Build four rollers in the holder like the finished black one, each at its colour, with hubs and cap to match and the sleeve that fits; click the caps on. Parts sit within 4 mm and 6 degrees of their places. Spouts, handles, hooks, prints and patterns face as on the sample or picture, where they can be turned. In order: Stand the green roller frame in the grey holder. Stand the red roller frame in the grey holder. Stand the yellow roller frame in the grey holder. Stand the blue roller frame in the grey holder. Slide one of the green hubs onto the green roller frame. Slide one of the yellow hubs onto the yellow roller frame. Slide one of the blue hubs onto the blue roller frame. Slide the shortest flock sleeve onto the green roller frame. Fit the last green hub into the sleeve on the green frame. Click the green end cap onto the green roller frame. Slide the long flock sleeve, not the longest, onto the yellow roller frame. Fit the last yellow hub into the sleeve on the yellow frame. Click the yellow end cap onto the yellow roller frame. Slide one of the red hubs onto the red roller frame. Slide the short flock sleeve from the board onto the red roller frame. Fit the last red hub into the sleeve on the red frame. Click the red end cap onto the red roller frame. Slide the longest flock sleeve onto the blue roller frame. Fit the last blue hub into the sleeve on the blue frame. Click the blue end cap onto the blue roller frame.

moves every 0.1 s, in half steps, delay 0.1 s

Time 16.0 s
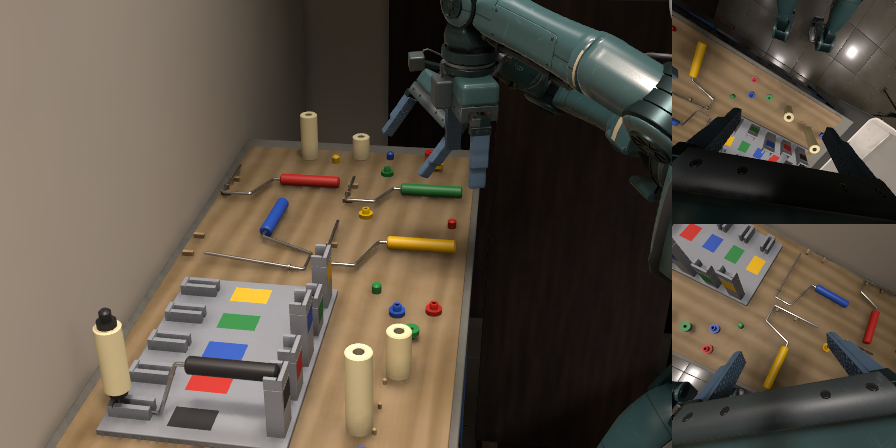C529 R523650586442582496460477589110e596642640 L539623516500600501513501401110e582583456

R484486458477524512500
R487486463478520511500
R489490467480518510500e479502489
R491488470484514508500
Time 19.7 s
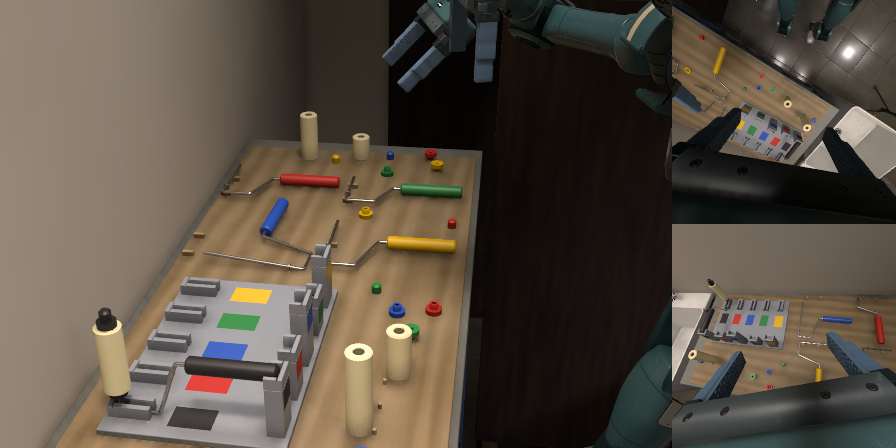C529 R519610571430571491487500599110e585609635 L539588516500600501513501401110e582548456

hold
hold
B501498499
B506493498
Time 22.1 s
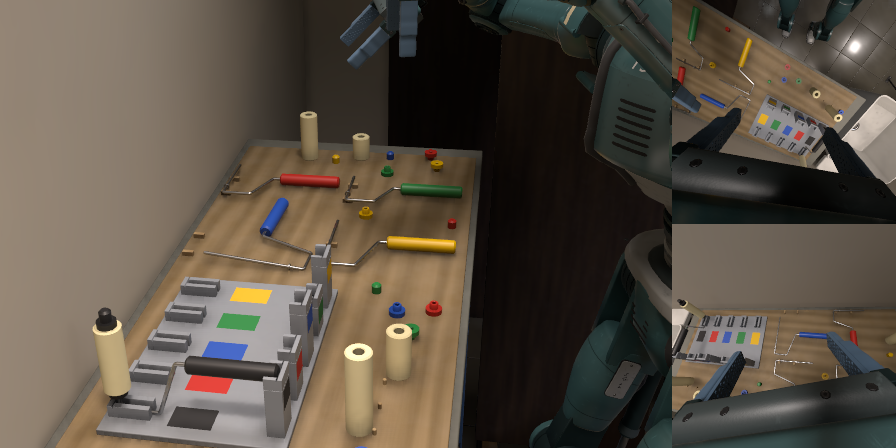C529 R502610598429571494492500600110e571609658 L519588541500600501508501400110e560548479

hold
hold
hold
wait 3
R505514511501502497460
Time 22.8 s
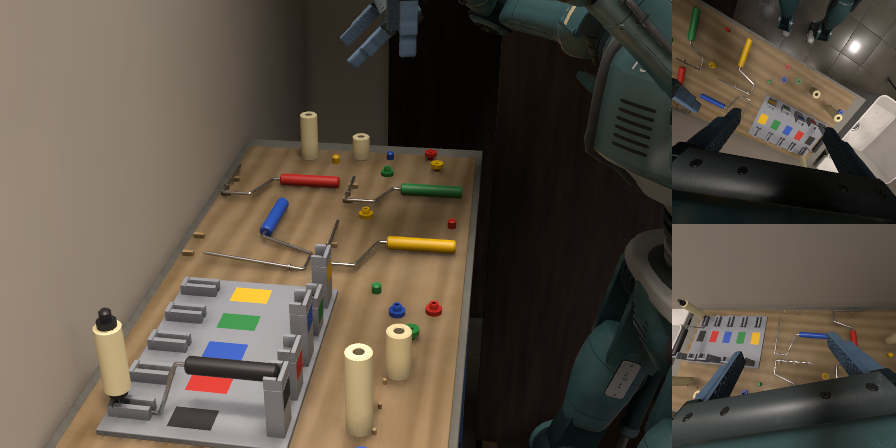C529 R502610598429571494492500600110e571609658 L519588541500600501508501400110e560548479

R510532524499504494460
R518556541499506491460
R525572553500506488460
R531580558501506486460
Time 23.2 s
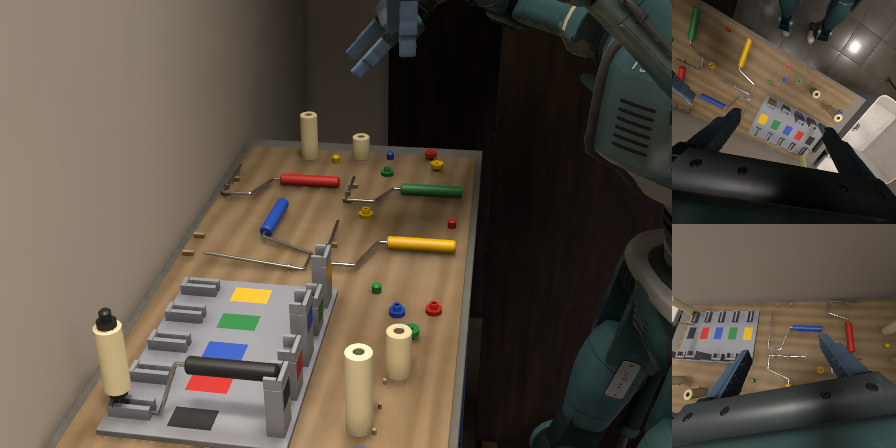C529 R504619604433574496495501600086e579608661 L519588541500600501508501400110e560548479

R535582558500508484466
R541582555500508484500
R545582554500508484500
R548582552500508484500
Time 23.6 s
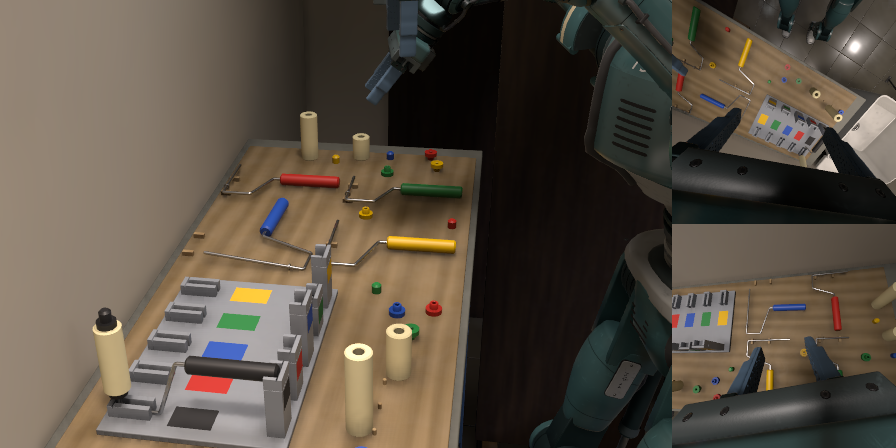C529 R512636616442581500501501600050e599597666 L519588541500600501508501400110e560548479

R552580550500508484500
R557578547500508484500e541464491
R559578543501508486500
R563576541499508487500
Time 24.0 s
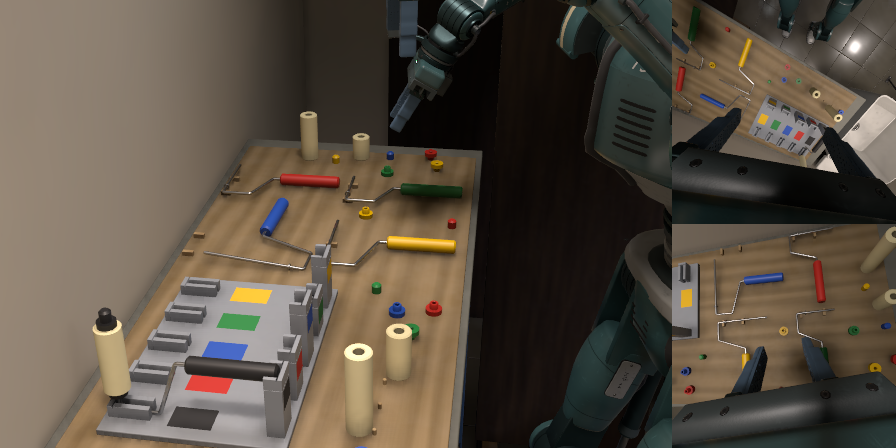C529 R524654627451587502507501600047e610586665 L519588541500600501508501400110e560548479

R568574538499508487500
R571572536501508486500
R574572532501508486500
R573568531499506487500
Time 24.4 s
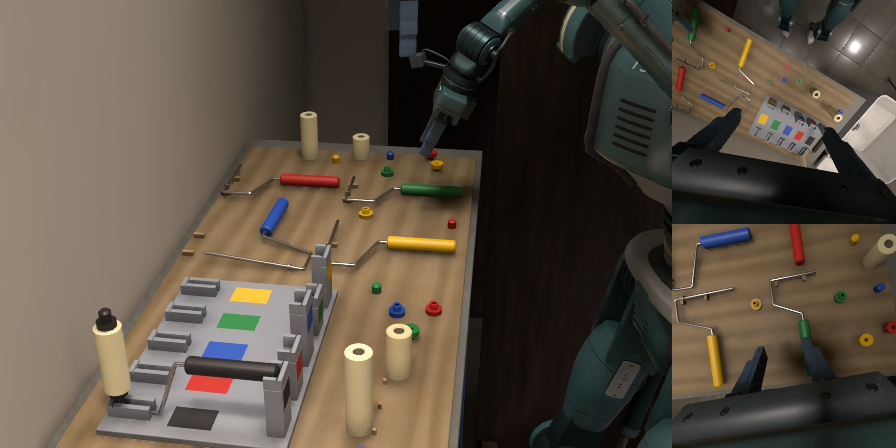C529 R539670635461592505513501599047e616580663 L519588541500600501508501400110e560548479

R569564528499506487500
R556550522501506490500
R537534515500504493500
R519516507
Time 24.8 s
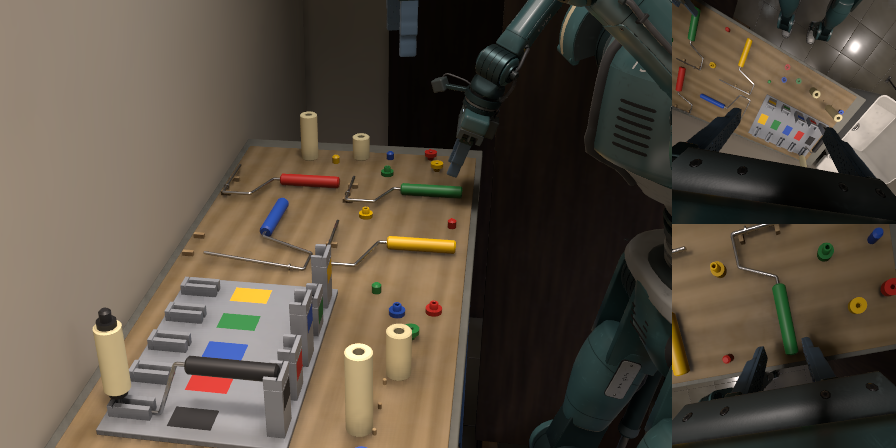C529 R552682640468595506518500598047e617578662 L519588541500600501508501400110e560548479

R507506503
hold
hold
R493514500 L497502499501494502460
R487528501500502500500 L495506496503486505460
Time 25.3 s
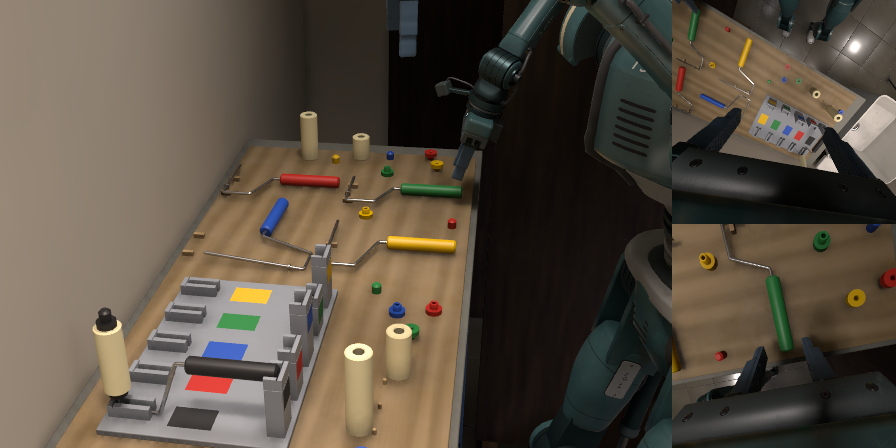C529 R554684641469595506518500598047e617578662 L519588541500600501508501400110e560548479

R483540503 L490510492505478509460
R486544504500502500500 L488512491506472510460
R489540502 L487512489506468513462
R496530500500500500460 L487512489507466515500
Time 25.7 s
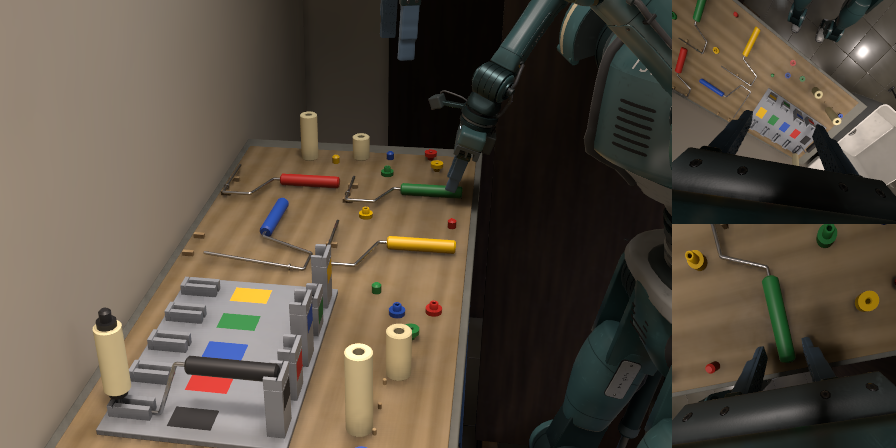C529 R551692642469595506519500598047e612585664 L517590540494600504523505403077e561547476

R500516500500500500460 L487514489508466514500
R500502500500500500460 L485514488507466512500
R500482500501500502463 L485512488506466513500e519484489
R499464498 L485512488506466513500e521482492
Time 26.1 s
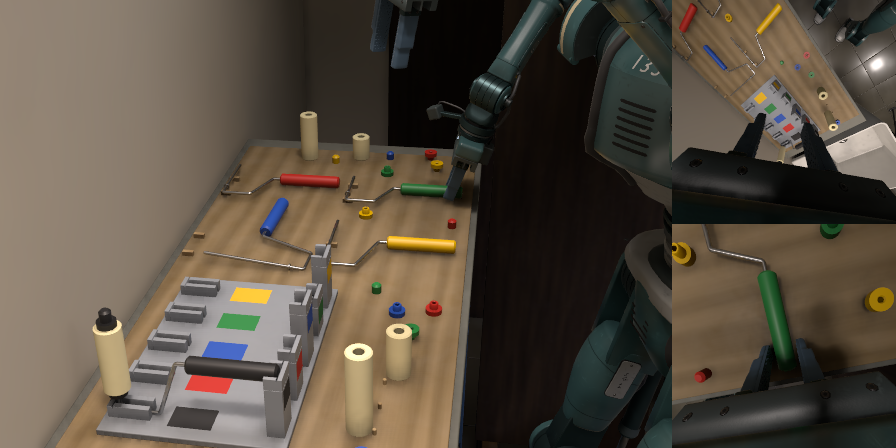C529 R550696642470595506519500598028e610588665 L514593537483598506546513412048e563544471

R494456494503498501500 L487512487508466514500e519484493
R485458483504496502500 L487514487508466514500
R465466463509492504500 L485512488506468513500
R446474442514486508500 L485512488506468513500
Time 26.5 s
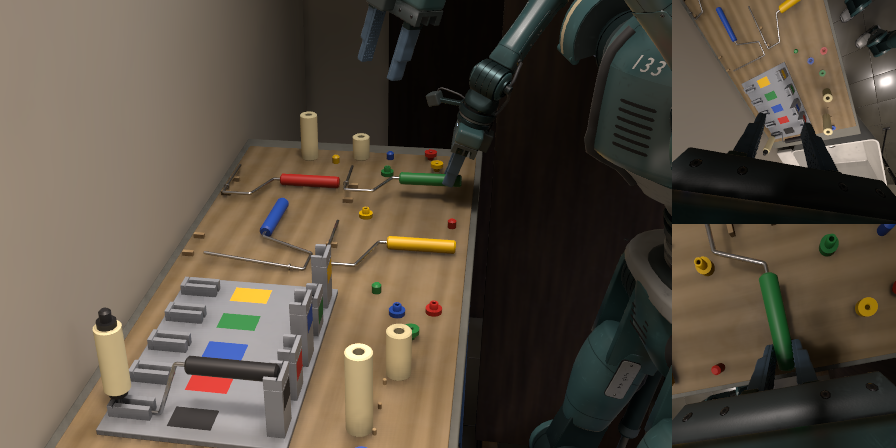C529 R549687640468595507518498598023e613584664 L511596535472596505565523428048e567541469

R432476427518482510500 L485512488507466512500
R427474423519480512500 L484514486507466512500
R426474421519480512500 L487514487507466515500
R428474420521480511500 L487512487507466515500
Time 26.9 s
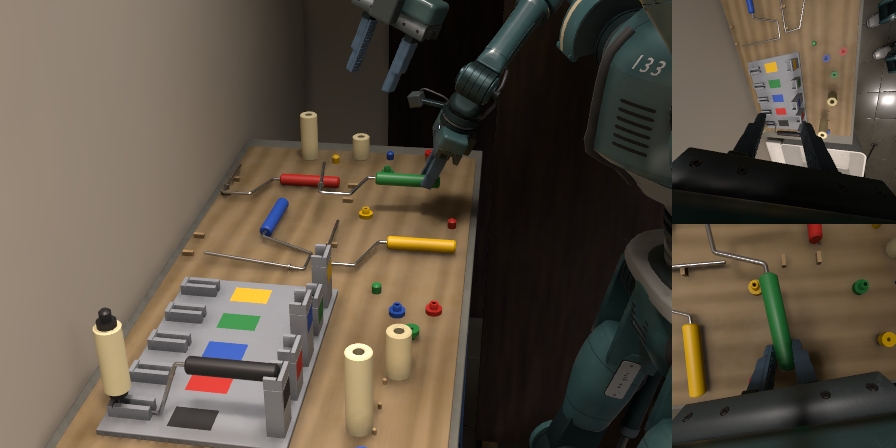C529 R535682626462591515506486599023e602597666 L508599532463593502579533448048e570539470

R428474420521480511500 L487512487507466512500
R426474421519480512500 L486512485507466512500e502498508
R428472420519480512500e403568452 L488512484506466513500e495502503
R429472419521480511500 L489512486506466513500e493504504
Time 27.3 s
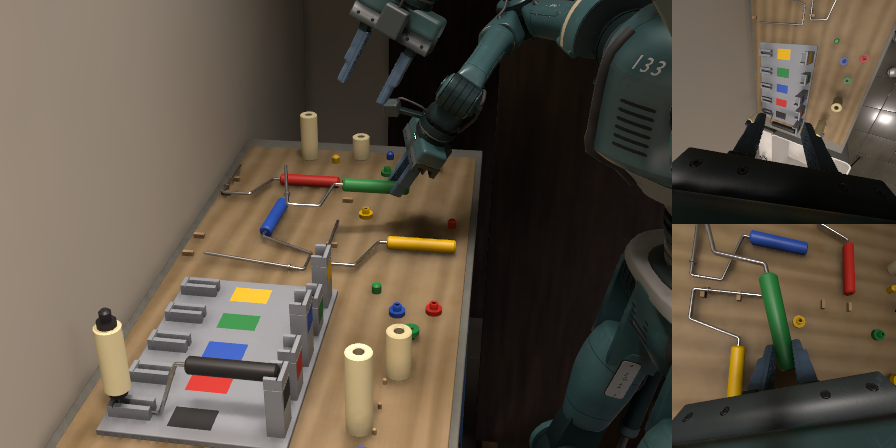C529 R519676609452585521493472596023e582616661 L505601529454589496585543471048e573537472

R433472417521480511500 L489514486506466513500e499500510
R435472413522480513500 L487514487508466514500e497502511
R440468410522478513500 L489512486508466514500e495504510
R447468406522476513500e419506421 L488512484506466513500e495504515
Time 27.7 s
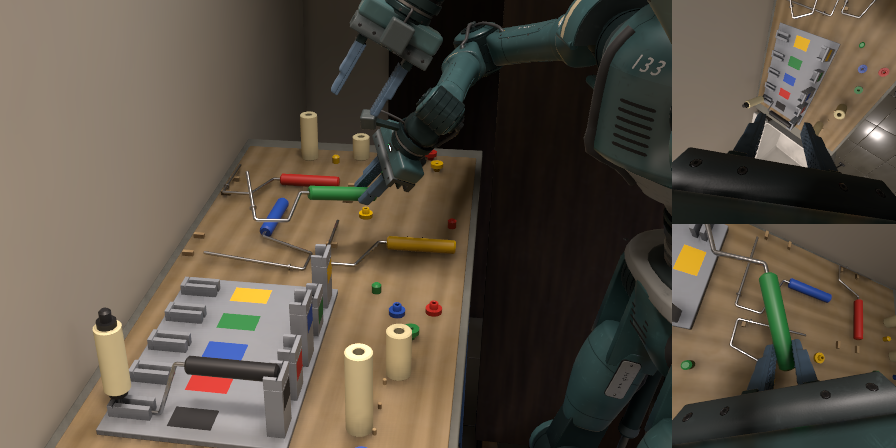C529 R504670591442577527482456588023e561627647 L502604526448584487585552495048e572537474

R455466403523474514500e418476419 L489512486506466513500e493504516
R465466404524474513500e419452418 L489512486506468513500e488508512
R472464405524474513500e426438414 L491512485508466514500
R479464405524474513500e436430410 L491512485508466514500
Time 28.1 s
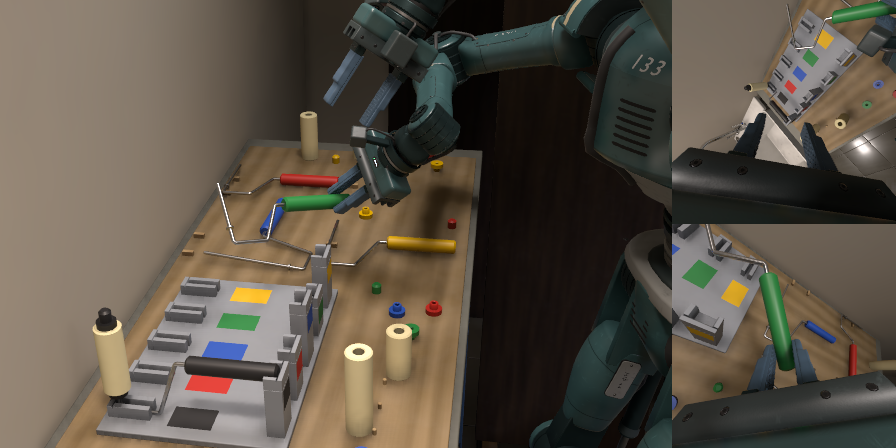C529 R494663571430566528472439574023e543624629 L500607523444580478578560519048e570539477

R486466408524474513500e445424407 L491512485506466513500e490508518
R493466408524474513500e457420402 L491512485506466513500e481516511
R499466407524474513500e470418397 L489514486508468514500e484514512
R504466406523476511500e481416392 L489512486508468514500e484514512
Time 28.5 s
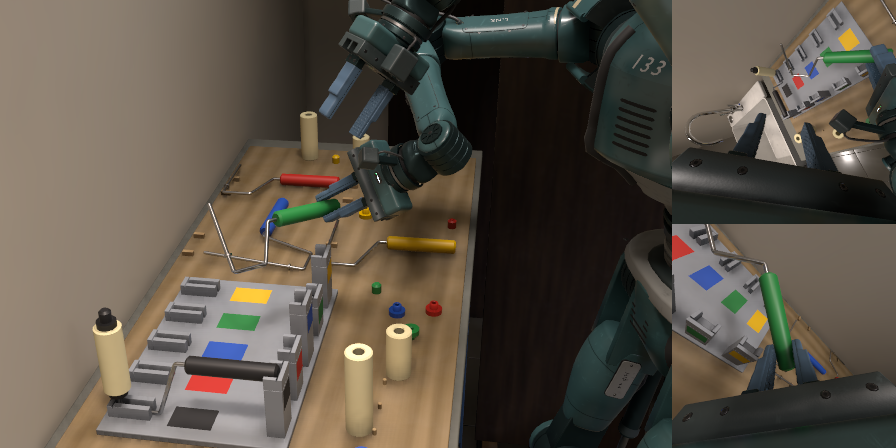C529 R490655550419553525466423555023e531608609 L498610520444576467564565541048e568540481

R507466409523476511500e495414388 L492512486506466513500e478518511
R507466409524474513500e506428395 L494514487506466513500e481518514
R507466411524474513500e511458411 L492512486506466513500e481518511
R509468415523476511500e512478427 L492512486506466513500e477522505
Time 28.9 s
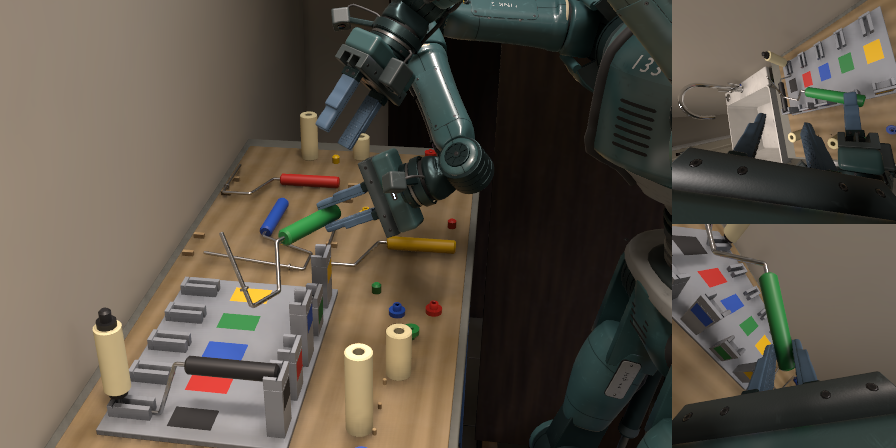C529 R491648530411541518466412533023e529590585 L496613516446573457545568558048e564544483

R507474430517482508500e512486446 L492514486508468514500e472526501
R503482451511488507500 L492514486508468514500e473528498
R502490476505492504500 L492512486507466512500e471530499
L492512486506466513500e473532502
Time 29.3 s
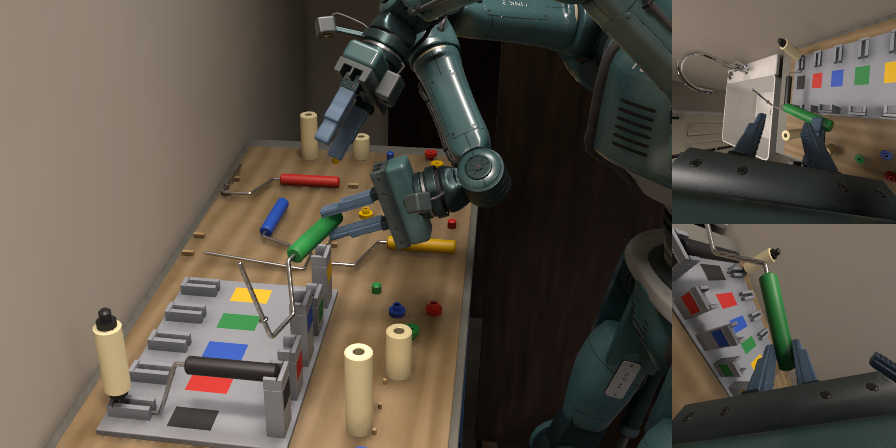C529 R492642515406533511469406515023e531587572 L494615513451570448522567571048e559549484

L492514486506466513500e481526507
L493514485506466513500e486522511
L494512487506466513500e483524506
L494514487507468515500e478530502
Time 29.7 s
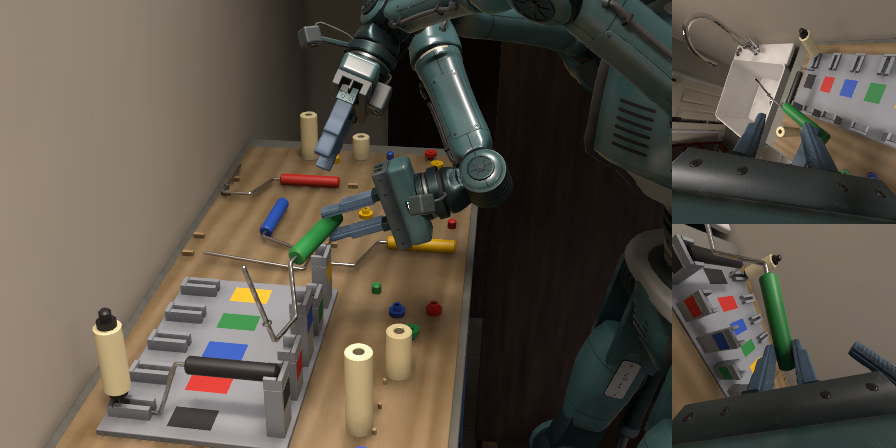C529 R492642514406532510469406514023e531586572 L492618510459569440496565576048e554555485

L493514488508468514500e480528503
L493514488507466512500
L493514488507466512500
L494514487506466513500
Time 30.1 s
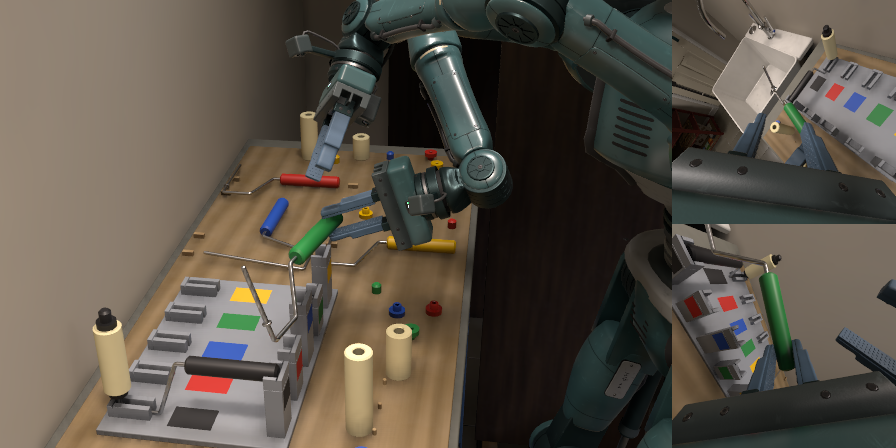C529 R492642514406532510469406514023e531586572 L490621507469569434471559575048e550561486

L494514487506466513500
L493516488507468512500
L493514488508468514500
L494514487507466515500
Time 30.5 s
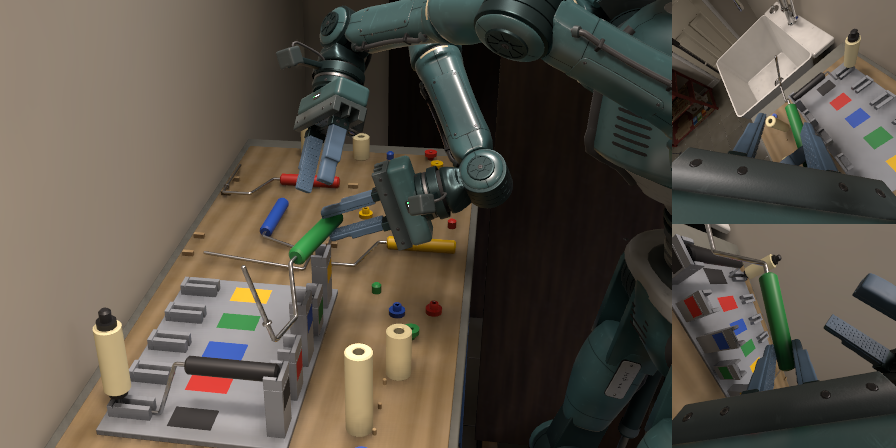C529 R492642514406532510469406514023e531586572 L489625505480570431448552568048e548566488

L494514490506466513500
L494516490506466513500
L494514490507468512500
L494514490507470512500
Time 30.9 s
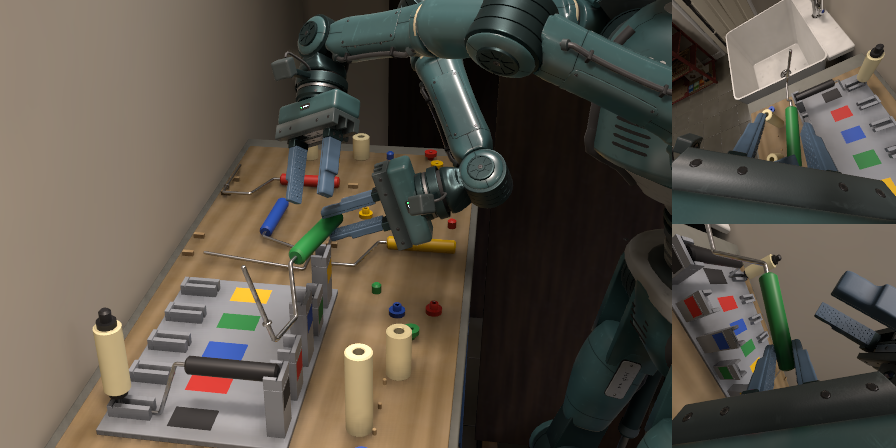C529 R492642514406532510469406514023e531586572 L488628502490572431427542554048e546571490

L495510491506476510500
L497508495504484507500
L499504498502492503500
hold
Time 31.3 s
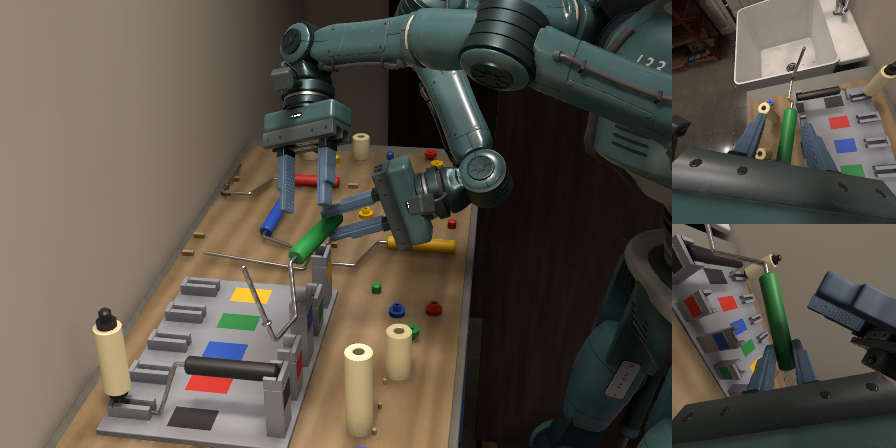C529 R492642514406532510469406514023e531586572 L487630500498574433416534541048e544575490

hold
hold
L497514495
L495532489
L496546486
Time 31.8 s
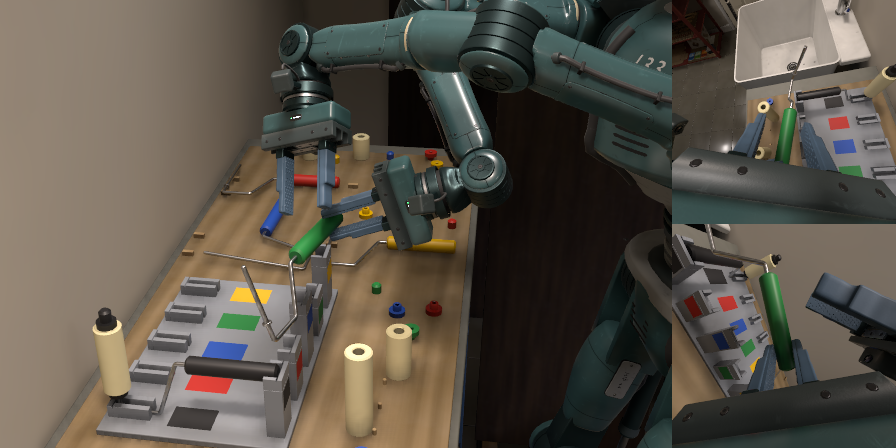C529 R492642514406532510469406514023e531586572 L486631500498574433415534540048e544575490

L498550485
L503544489e489526481
L506532494e489524478
L503516498
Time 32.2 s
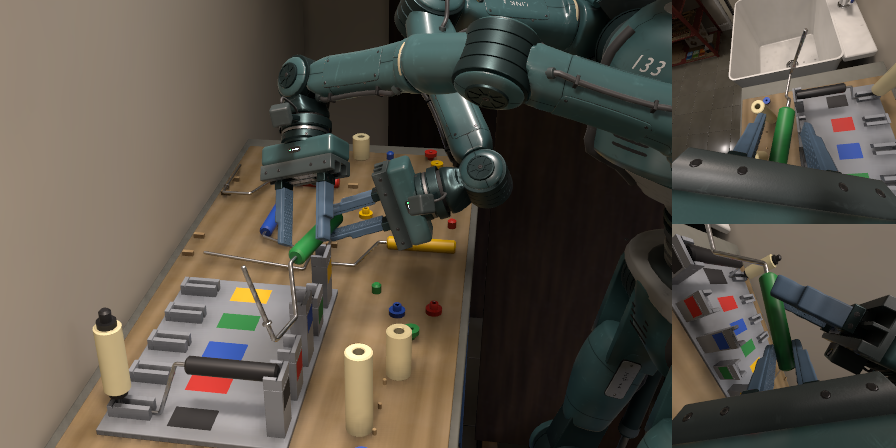C529 R492642514406532510469406514023e531587572 L486641497498574433415534540048e542580487

hold
L500500500
L500500500502500499460
L500500500502500499460
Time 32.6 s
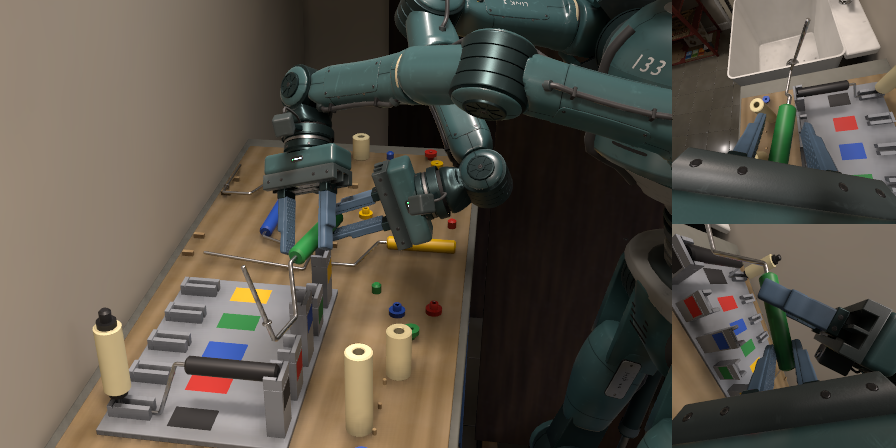C529 R492642514406532510469406514023e531586572 L486644497498574433415534540048e541582486

L500500500500500500460
L500500500500500500465
hold
R500500500
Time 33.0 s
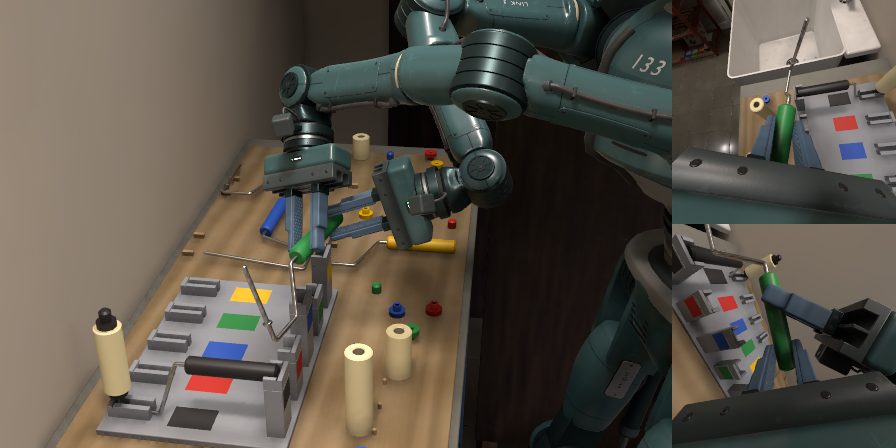C529 R492642514406532510469406514023e531586572 L486644497498575434415534540023e541582486

R500500500500500500525
hold
hold
hold
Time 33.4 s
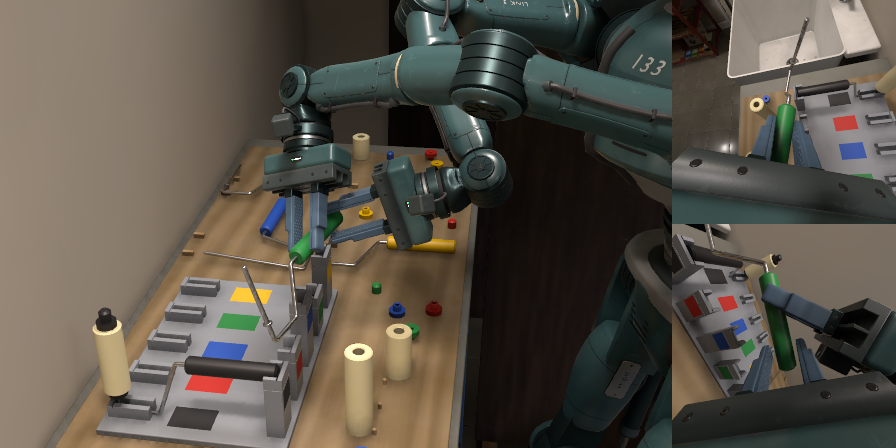C529 R492642514406533510469406514037e531586572 L486644497498575434415534540023e541582485

hold
hold
R503500501
R518494498e508482486
R535488495e513470478
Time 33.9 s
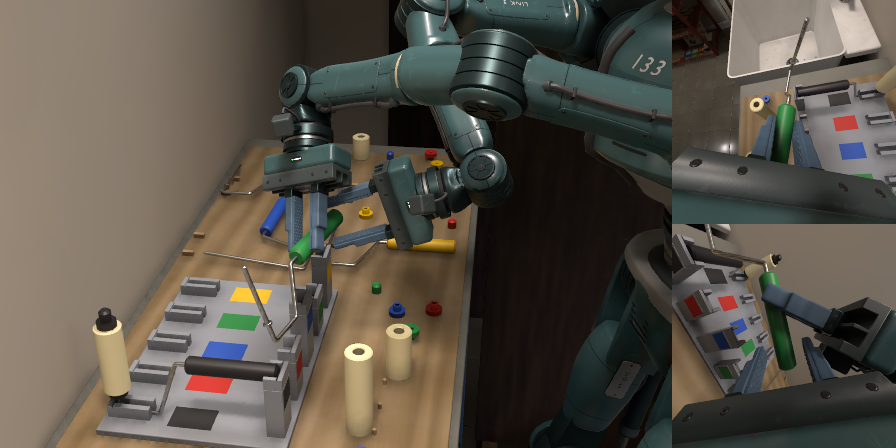C529 R493642515406533510469406514048e531586572 L486644497498575434415534540023e541582485

R546484498500502500500e510478482
R548486506497502499500e506486491
R533498527492506498500e505482504 L497502507501506502500
R513510548488510496500e501480521 L491506512504512502500
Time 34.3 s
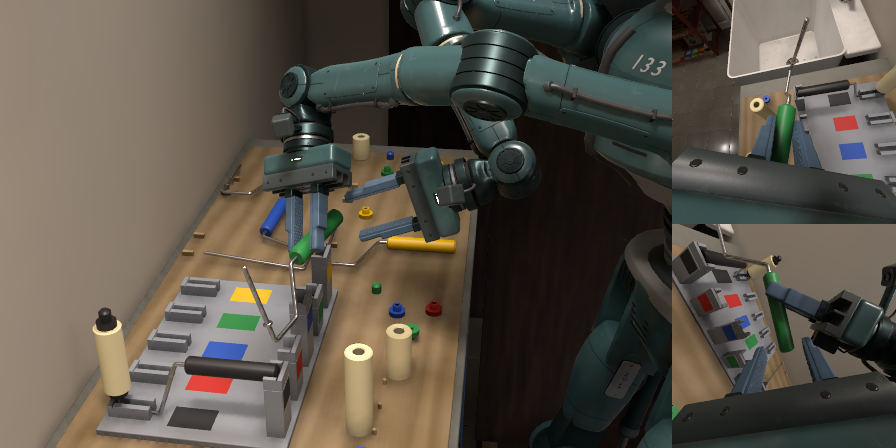C529 R502639515406533510469406516048e533582569 L486644497498575434415534541023e541582485

R498520574482516494500e491492547 L484510519505522501500
R492528594477518493500 L479514527508530502500
R490532602476520491500 L477518531511534503500
R491532604476520491500 L477518531511534503500
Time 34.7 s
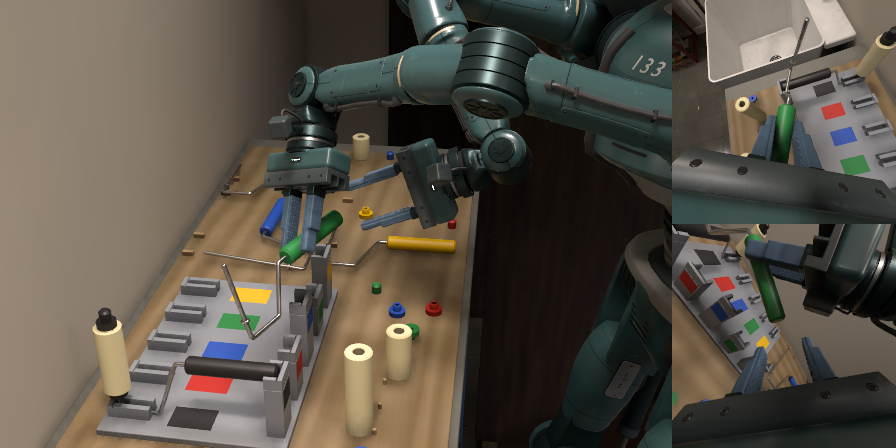C529 R502644532409539516468411533048e532580579 L483646502485578439423530557023e541581485

R492532601475520494500 L478518532510534501500
R491532604475522494500 L478516532510534501500
R492532601476522491500e512510600 L478516532509534504500
R492532601476520491500e522518609 L478516532509534504500
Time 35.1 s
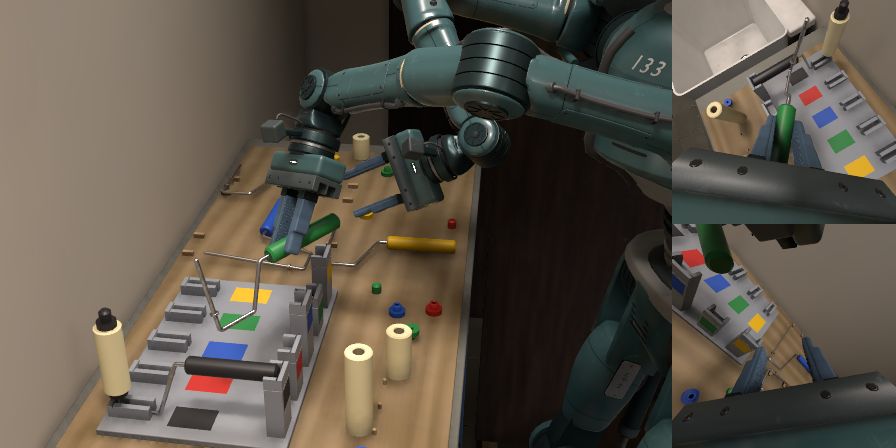C529 R500651554414547521470421554048e531584600 L478650508470582451440524577023e541581483

R492530601474520492500e533524616 L480516533510534501500
R493532603474520492500 L479518534510534501500
R492530601476520491500 L478518532511534503500
R492530601476520491500e568526611 L478516532511534503500
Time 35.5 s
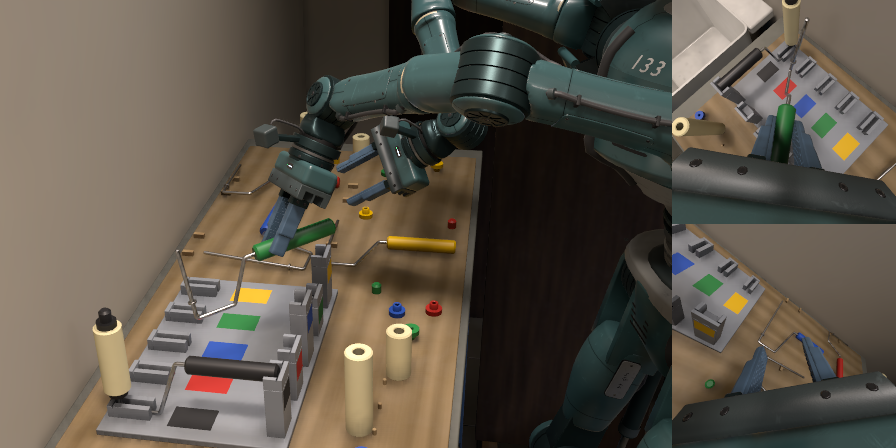C529 R499658576421557523475435572048e538588624 L473654516458584466462517591023e541581480

R491530600475520494500e578540605 L480514533511534503500
R492532601475520494500e593556602 L481516535511536503500
R492530601476520491500e598550588 L481516535509534504500
R493530603476520491500e594528569 L480514533509534504500
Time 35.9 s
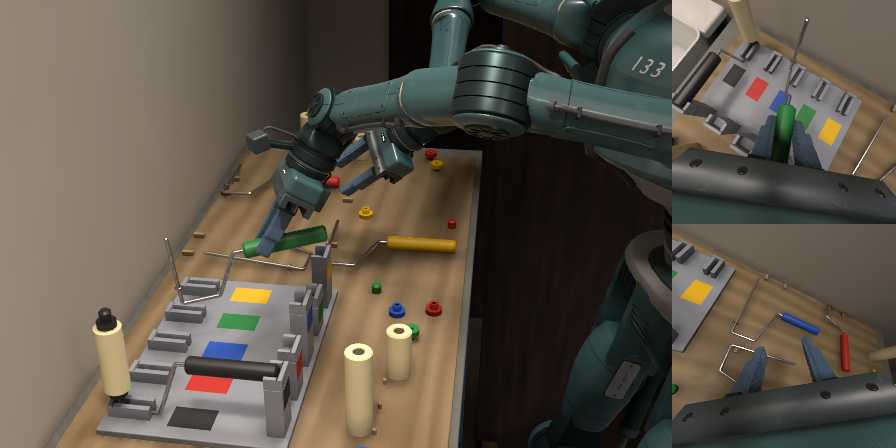C529 R497665598428565523484451586048e555596647 L468657523449585485486509599023e540584477

R493530600475520494500e587520554 L480514533511534503500
R492530599475520494500e580518543 L484516531510532501500
R493532600476520491500 L488524526508526502500
R492530601476520491500 L491530520505518501500
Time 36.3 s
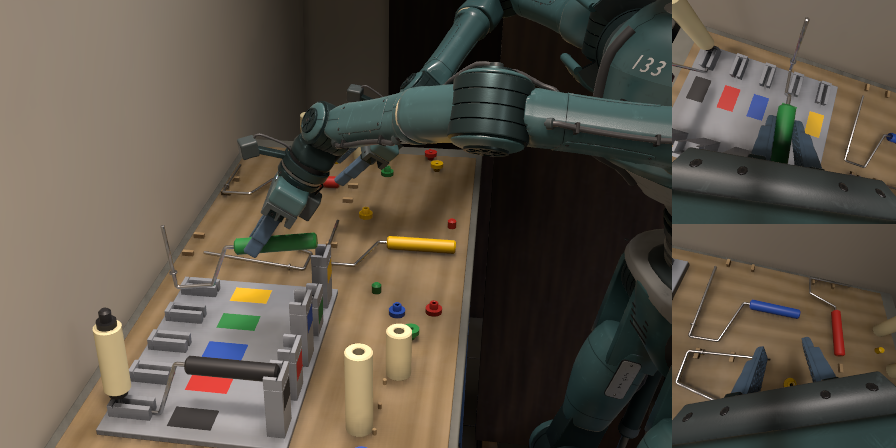C529 R496671620435573520495469595048e574601660 L465661530447584504510502599023e539588474

R492530599474520492500 L495536510503510501500
R491530597474520492500 L498538504
R493530596477520493500 L500526500500502500500
R494528590477520493500 L500508500
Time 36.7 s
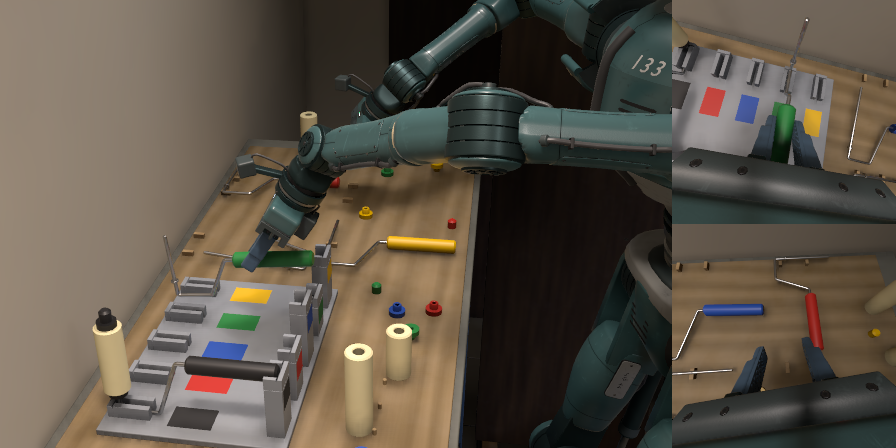C529 R494678641442580515508488599048e586603664 L463669532447584509517500599023e538594474

R494522571482514494500
R495514550489510497500
R498508524495506499500
hold
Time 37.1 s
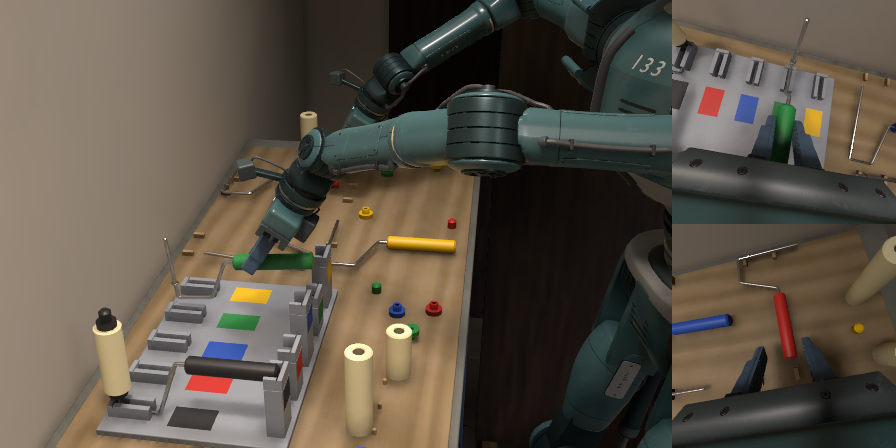C529 R493682655446583510518499598048e588604664 L463669532447584509517500598023e538594474

hold
hold
hold
L498512501503500501500
L498522501504500502500
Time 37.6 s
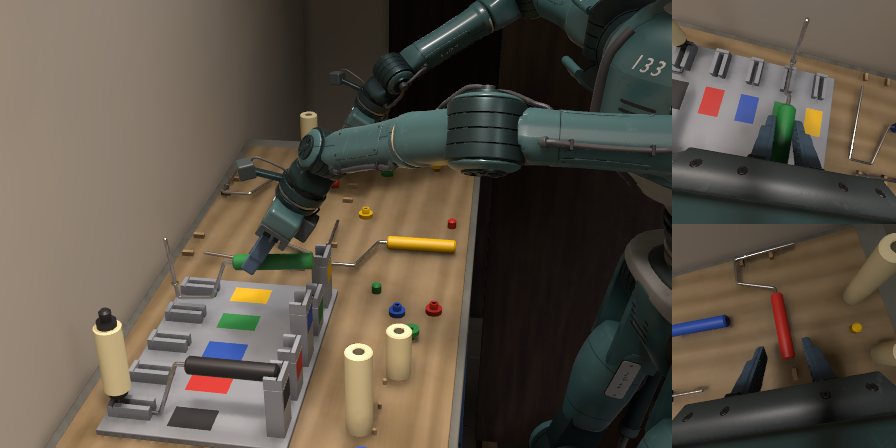C529 R493683655446583511519500598048e589604664 L463669532446584509517500598023e538594474

L499526498
L500522500503500501500
L498522501501500502500
L498522501
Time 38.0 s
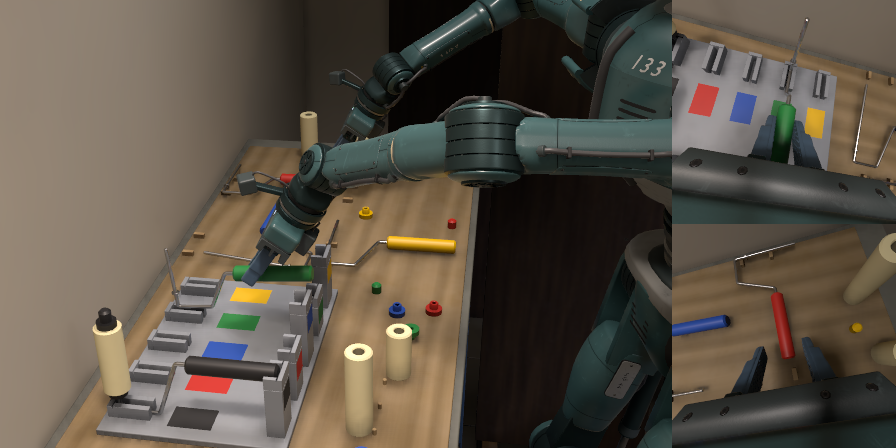C529 R493683655446583511519500598048e588604664 L463674532445583511517498598023e538598474

L498518501501500506500
L497516499502500508500
L500514500502500508500
L503514501501500509500
